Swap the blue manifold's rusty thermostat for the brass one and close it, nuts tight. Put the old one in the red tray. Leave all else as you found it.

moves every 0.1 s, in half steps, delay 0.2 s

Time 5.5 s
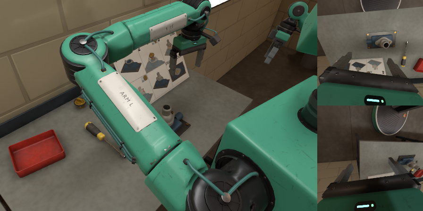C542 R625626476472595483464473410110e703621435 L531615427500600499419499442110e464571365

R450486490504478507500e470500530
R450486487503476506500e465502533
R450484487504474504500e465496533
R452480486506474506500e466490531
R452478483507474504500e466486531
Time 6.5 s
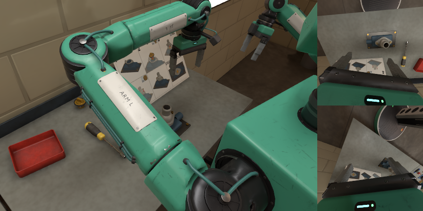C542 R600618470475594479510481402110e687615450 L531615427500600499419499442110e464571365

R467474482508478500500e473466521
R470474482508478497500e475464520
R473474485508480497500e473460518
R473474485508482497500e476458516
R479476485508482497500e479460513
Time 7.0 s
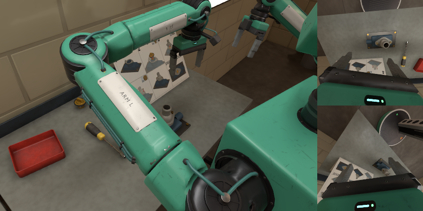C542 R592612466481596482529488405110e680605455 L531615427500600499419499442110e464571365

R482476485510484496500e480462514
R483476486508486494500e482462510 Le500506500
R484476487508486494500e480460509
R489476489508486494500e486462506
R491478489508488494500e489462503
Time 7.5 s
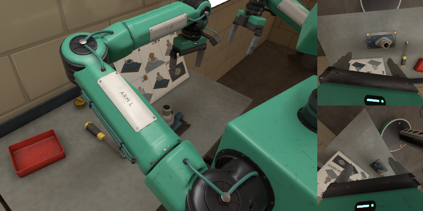C542 R587606463487598487543493410110e675595458 L531615427500600499419499442110e464571365

R493480490508488494500e490462501
R493482490507490496500e492466500
R494480492507492496500e492468500
R497482492506492494500e493468499
R499484493506492494500e494468497
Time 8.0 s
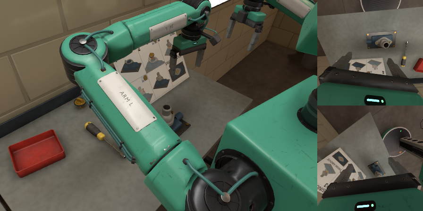C542 R585601461493600493551497414110e673585458 L531615427500600499419499442110e464571365

R499486493506494494500e494472497
R499486493506496497500e494476497
R500486494506496497500e497480497
R501488496504496496500e497480497
R501490496e496486499
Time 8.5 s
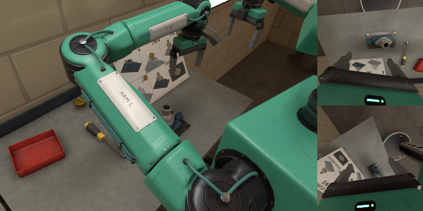C542 R585598460497600498556499417110e672578457 L531615427500600499419499442110e464571365

R499490496503498497500e496486499
R500492497e499490499
R501494496e499492499
R501496496501498499500
hold
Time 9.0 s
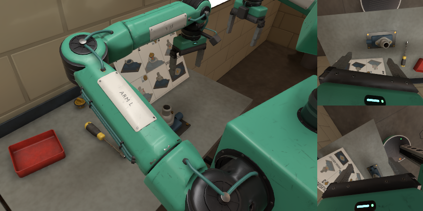C542 R585596460500600499557500418110e672574456 L531615427500600499419499442110e464571365

hold
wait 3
R499496493
hold
R500496494
hold
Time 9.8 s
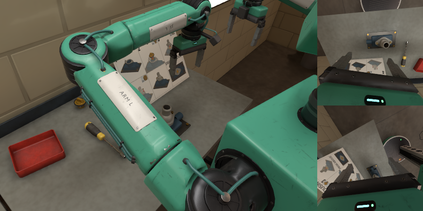C542 R585596460500600500558500418110e672574456 L531615427500600499419499442110e464571365

hold
L472516486500464500460
L442534476501428501460
L424544469503412500460
L422544468503408500477
L425544468503406500500e453512445
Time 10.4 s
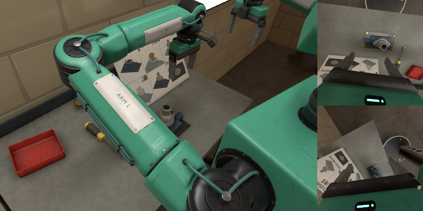C542 R585596460500600500558500418110e672574456 L524620424499600499442499418072e457572358

L426546469501404501500e456508442
L424546469500404500500e459510442
L424544469501406499500
L424546469503406500500
L424546469503404500500
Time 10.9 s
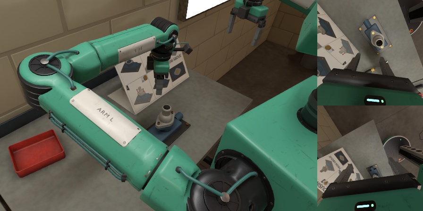C542 R585596460500600500558500418110e672574456 L504633417499600500525500403060e445575343

L425544471503406500500
L424544469503406500500
L424544469503406500500e474516444
L424546469504406499500e477516444
L424546469504404499500e480518446
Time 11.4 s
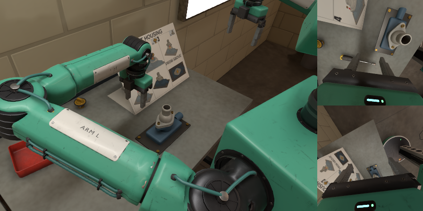C542 R585596460500600500558500418110e672574456 L484645409498600501590502457060e437581327

L426546469503406500500
L425544471503406500500
L425544471504406499500
L428542471504410499500
L438538472504422499500e493514465
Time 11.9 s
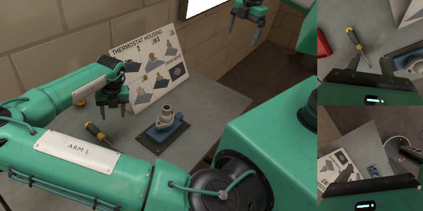C542 R585596460500600500558500418110e672574456 L464658401497600502591502542060e432587313

L460522483503452500500e497506483
L486506494501482501500
hold
hold
hold
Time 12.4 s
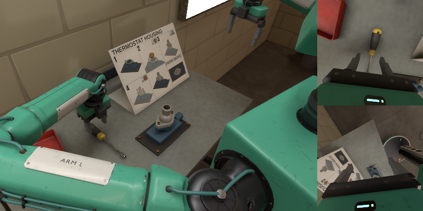C542 R585595460500600500558500418110e672574456 L453664397497600503562500579060e431589308

hold
L503496497
hold
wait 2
L506526503499502499500
L510554507499506499500
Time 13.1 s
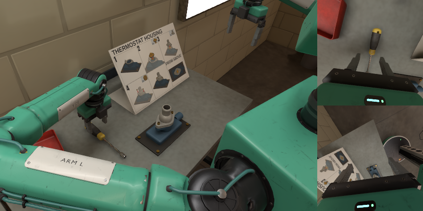C542 R585595460500600500558500418110e672574456 L453664397496600503562500578060e431589308

L510568507
L507564504
L504552499
L503538497
L500520497
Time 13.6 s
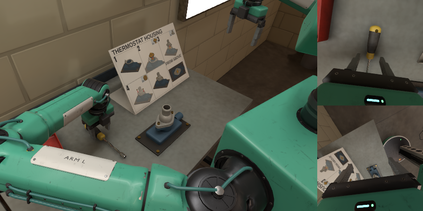C542 R585596460500600500558500418110e672574456 L455678398497600502564500577060e431596312

hold
hold
L501496499500502500460
L501498499500502500460
L501498499500500500460
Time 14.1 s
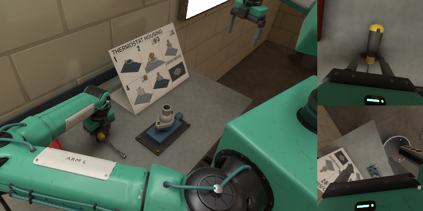C542 R585595460500600500558500418110e672574456 L455682398497600502564500577059e431597313

L501498499500500500472
hold
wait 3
L501460499
L506418500503506497500e499464484
L520390508508528491500e499456479
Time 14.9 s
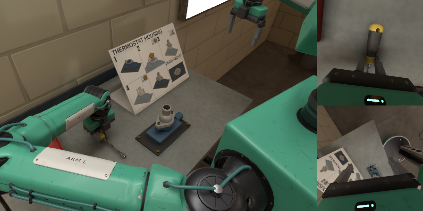C542 R585596460500600500558500418110e672574456 L455682398497600502565501576027e431596312

L537388514513548487500e500466483
L547394518516560484500e500476486
R494500497499500501460 L551406522520562483500e500484489
R466498483493500513460 L565418528525566483500
R432498469485500524460 L584422535531570486500
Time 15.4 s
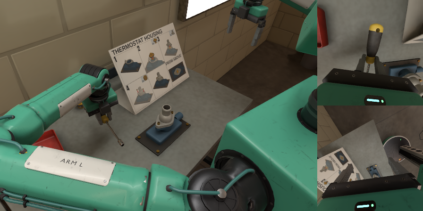C542 R585595459500600500558500418110e672574456 L463655402509599511587486547027e431587307

R404498458477500534469e465504516 L598426541535574487500
R388500454473500538500e462510519 L602432545538572490500
R380498448470502541500e455514520 L606432546545572491500
R380496448472502543500 L608432545548570494500
R382492448472500543500 L606430543551568494500
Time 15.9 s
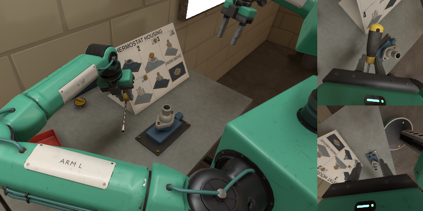C542 R563596450475595482558500418056e663576460 L486635413533590527594472479027e432588314

R384492449472500543500 L605430542554564497500
R399494456475500537500e458532517 L593436539551556500500
R424494466482500530500e469524511 L578448532542546500500
R459494479490500518500 L545468517527526498500
L517488503
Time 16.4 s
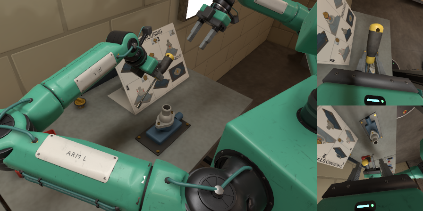C542 R534594438446575461558500418056e652583465 L512618425554574539564494423027e435593326

R499498496
hold
hold
hold
R501500499
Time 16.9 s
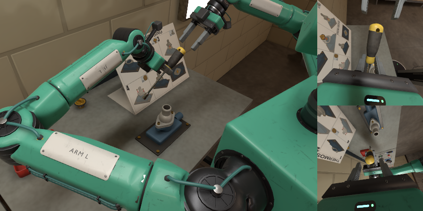C542 R531594437442570459558500418056e651584465 L516616426558570541558500418027e435594327

R501500499 L500500497
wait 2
R501498499
hold
R490508490
R469526477
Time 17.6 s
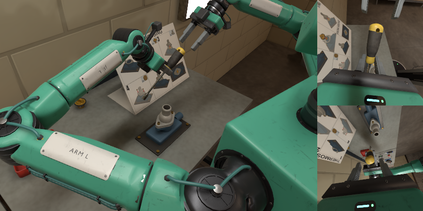C542 R531594437442570459558500418056e651584465 L516616426558571541558500419027e435594327

R455542469499500499500
R453548468
R462544470e463508506
R472536477
R482522485
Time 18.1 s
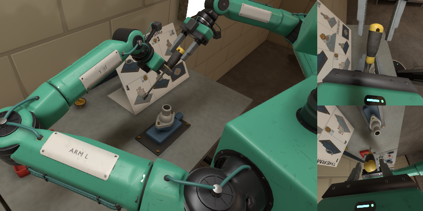C542 R521605431443571459558499418056e642586467 L515616426558571541558500419027e435594327

hold
L501498499
hold
R501498499500500500460
R501498499500500500460
R501498499500500500460
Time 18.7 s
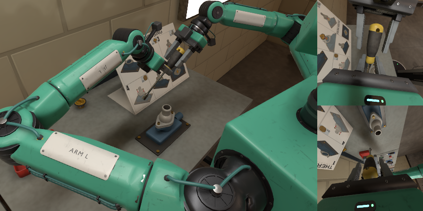C542 R518608429442570459558499418056e640587467 L516616426558571541558500419027e435594327

R501498499501500501467
hold
hold
hold
hold
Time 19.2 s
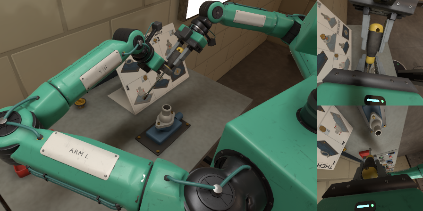C542 R518608429442570459558500418033e640587467 L516616426557571541558500419027e435594327

L501498499500502500533
hold
hold
R501496496500500500500
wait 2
R501498499 L491486489
